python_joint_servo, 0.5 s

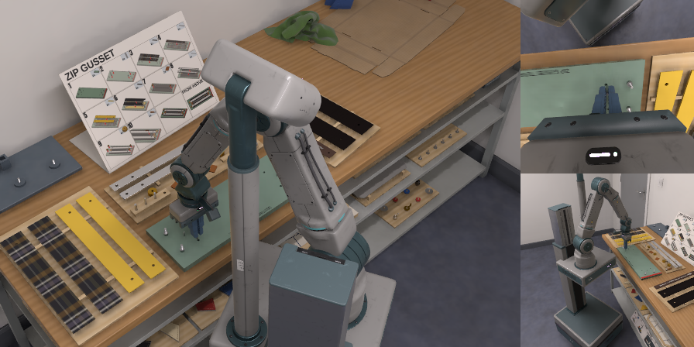R joints -78 20 -1 130 0 30 16, 145 364 58, 1 0 -100, -87 48 -1, 4. Torso joints 471. Base. Camera -816 -141 1379, 65 23 -72, 34 -94 0
arm.servo_j([-1.362, 0.347, -0.019, 2.270, -0.004, 0.519, 0.283])
arm.gripper.move(0.004)
torso.move(0.471)
base.move(0.000, 0.000, 0.000)

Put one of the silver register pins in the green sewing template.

arm.servo_j([-1.352, 0.353, -0.012, 2.274, 0.005, 0.505, 0.272])
arm.gripper.move(0.000)
